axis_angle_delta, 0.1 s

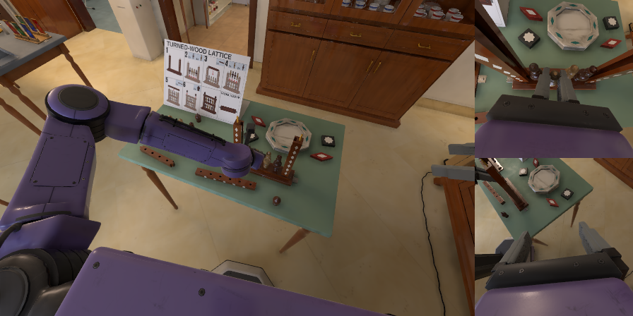R 495 -452 286, 45 54 -71, 76 -65 0, 94. L 533 30 126, 67 -21 -71, -31 -95 -1, 19. Base. Camera 120 14 696, 55 11 -83, 20 -98 0

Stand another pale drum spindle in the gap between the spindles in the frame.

right position: 0.0 0.0 0.0
left position: 1.7 -0.6 -0.1; rotation: -0.80 -0.56 -0.21 0.3; gripper: 0.0
base: 0.0 0.0 0.0
